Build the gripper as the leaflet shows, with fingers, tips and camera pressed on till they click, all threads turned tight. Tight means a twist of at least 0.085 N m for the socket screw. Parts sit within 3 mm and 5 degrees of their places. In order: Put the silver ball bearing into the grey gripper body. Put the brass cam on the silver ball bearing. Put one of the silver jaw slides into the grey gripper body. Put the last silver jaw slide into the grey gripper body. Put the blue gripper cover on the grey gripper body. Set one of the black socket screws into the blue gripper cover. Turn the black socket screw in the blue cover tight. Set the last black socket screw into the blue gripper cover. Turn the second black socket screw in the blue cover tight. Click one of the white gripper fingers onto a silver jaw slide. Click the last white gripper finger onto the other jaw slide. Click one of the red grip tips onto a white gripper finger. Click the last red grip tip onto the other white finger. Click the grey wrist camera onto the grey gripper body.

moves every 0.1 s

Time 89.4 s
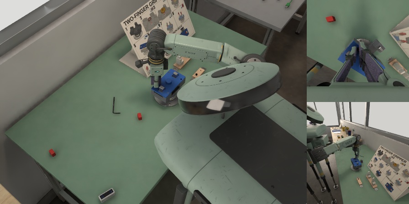C553 R502765475500600500494500600006e588714450

R500500500500526500500
hold
R500500500500501500500
hold
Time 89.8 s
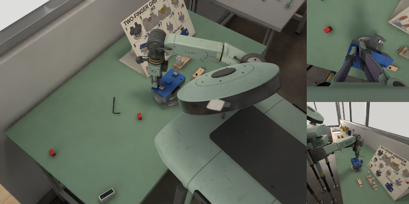C553 R502765475500600500526500597006e588714450

R500500500500497500507
R500500500500481500500
R501500501500464500500
R501500501500453500500
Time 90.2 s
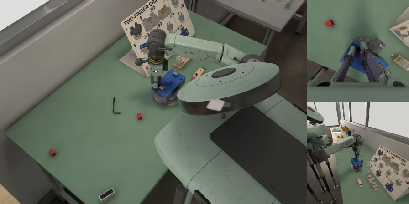C553 R502764475500600500498500600013e588718452

R500500501500448499500e498517510
R500501500500446499500e498509506
R500501500500445500500e500500500
R500500500500444500500e500500500
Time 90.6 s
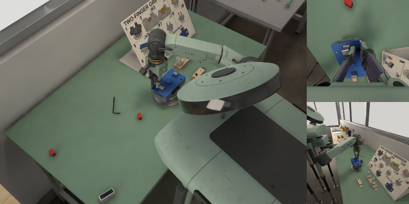C553 R502765476500600500434500575013e588723455

R500499500500444500500e499500500
R500500501500445500500e500498499
R501500501500446500500e499501501
R501500500500450500500e500498499
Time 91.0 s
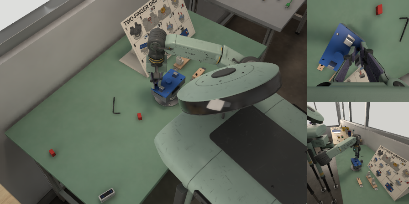C553 R502764476500600500400500491013e588723455

R501500500500460500494e500497498
R501500500500492500500
R500500500500527500500
R501500500500546499500
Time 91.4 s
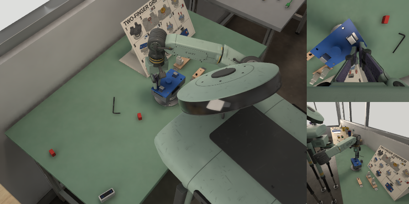C553 R502765476500600500405500470006e588720453

R501500499500553499500e500482491
R500500499500556500500e500487493
R500500499500557500500e501496497
R500500499500556500500e500504502
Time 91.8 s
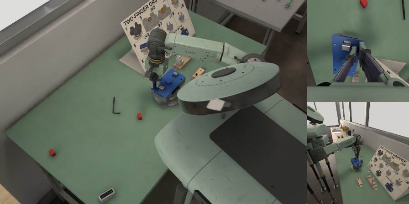C553 R502765476500600500416500555006e588714450

R500500499500556500500e500500500
R500500499500556500500e499500500
R500500500500554500500e499497499
R500500500500550500500e499500501
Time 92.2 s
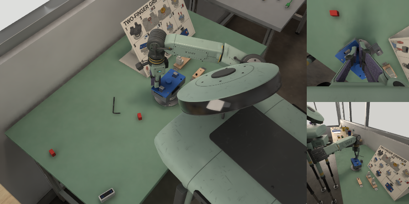C553 R502765475500600500485500599005e588714450

R500500500500540500500e499504503
R500500500500508500500
R501500500500474500507
R501500500500454500500
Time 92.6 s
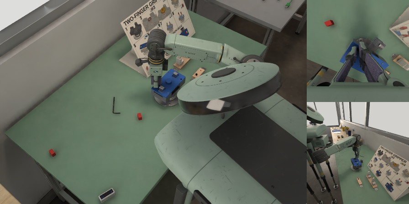C553 R502765475500600500498500600008e588719452

R500500501500447499500e499518510
R500501501500445499500e497511507
R500500501500446500500e500500500
R500500500500446500500e500500500
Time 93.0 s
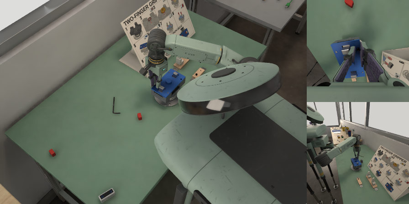C553 R502765476500600500433500574013e588724455

R500500500500446500500e500499500
R500500500500445500500e499497499
R501500500500445500500e499500500
R501500501500450500500e500499499
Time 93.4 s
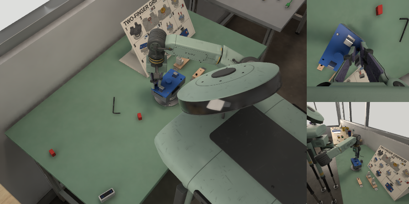C553 R502765476500600500400500501013e588724455

R500500501500461500494e500497499
R501500500500493500500
R500500500500527500500
R501500499500547499500
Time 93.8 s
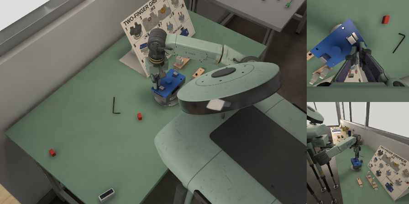C553 R502765476500600500403500477006e588720453

R501500499500553500500
R500500499500556500500e500486492
R500500499500555500500e499500500
R500500499500555500500e499500500
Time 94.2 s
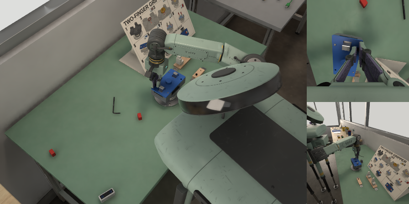C553 R502765476500600500416500555006e588715450

R500500499500556500500e499499500
R500500500500555500500e499500501
R500500500500554500500e499500501
R500500500500551500500e499503502
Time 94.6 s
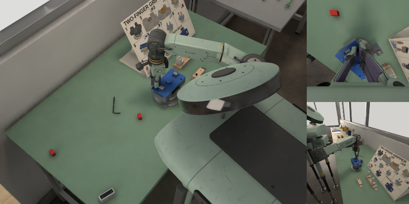C553 R502765475500600500484500599006e588715450

R500500500500544500500
R500500500500526500500
hold
hold
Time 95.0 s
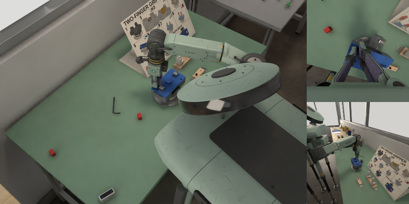C553 R502765475500600500526500597005e588713449

hold
R500500500500484500507
R501500501500467500500
R501500501500456500500
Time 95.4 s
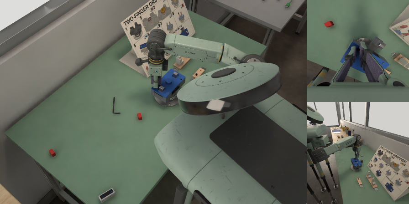C553 R502765475500600500509500600009e588717451

R500501501500450499500
R500501500500447499500e497512508
R500500500500445500500e499504502
R500500500500444500500e500500500
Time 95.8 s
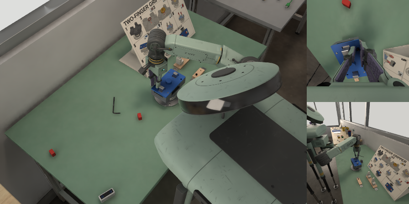C553 R502765476500600500430500571013e588723455

R500500500500445500500e500498499
R501500500500446500500e500501500
R501500500500446500500e500499499
R500500501500453500500e499501501
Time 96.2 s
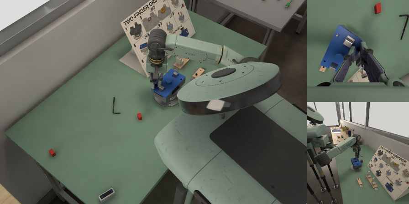C553 R502765476500600500400500496013e588723455

R500500501500462500500e499501501
R500500500500477500500e500494497
R501500500500492499487
Re500493497
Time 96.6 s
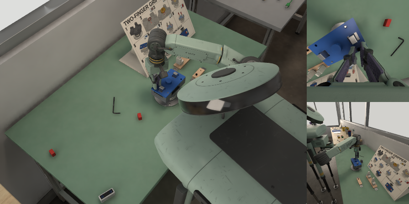C553 R502765476500600500408500460012e588722454

R500500500500501500500
R500500500500502500500
R501500500500504500500
R501500500500514500500
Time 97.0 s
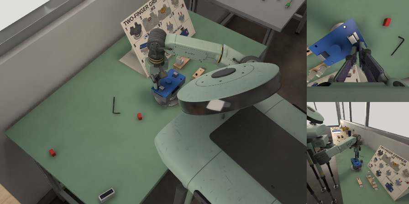C553 R502765476500600500407500463005e588721453

R501500500500524500500
R500500500500529500500
R500500500500530500500e500483491
R500500500500530500500e500491495
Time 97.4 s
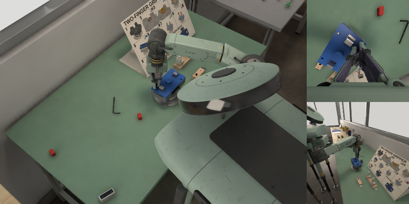C553 R502765476500600500400500503004e588715450

R500500500500529499500e500501501
R500500500500528500500
R500500500500529500500e501499499
R500500500500529500500e500503502
